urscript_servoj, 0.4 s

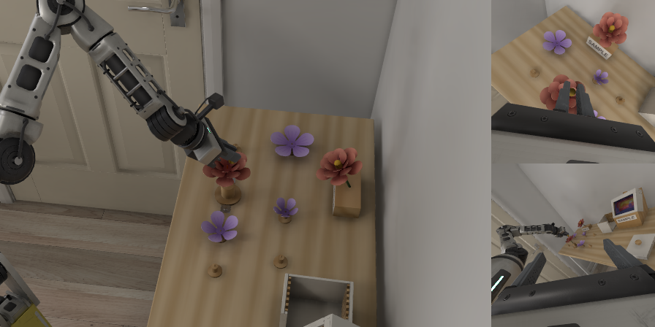R joints 13 39 -5 144 -83 55 2, 309 -54 299, 21 98 -7, 88 -22 -43, 110. L joints 26 126 -58 124 51 -45 -80, 293 594 160, 35 56 -75, 85 -52 0, 13. Torso joints 405. Base. Camera 834 -147 1221, -36 53 -77, 82 57 1
servoj([0.2187, 0.6775, -0.0888, 2.5096, -1.4514, 0.9553, 0.0404]) # right
rq_move(0) # right
servoj([0.4624, 2.1947, -1.0076, 2.1707, 0.8961, -0.7930, -1.4020]) # left
rq_move(224) # left
set_torso([0.405])
set_base([0.000, 0.000, 0.0000])

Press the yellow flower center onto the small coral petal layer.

servoj([0.2188, 0.6781, -0.0887, 2.5101, -1.4524, 0.9550, 0.0418]) # right
servoj([0.4815, 2.1906, -1.0866, 2.1971, 0.8062, -0.7770, -1.3368]) # left
rq_move(254) # left
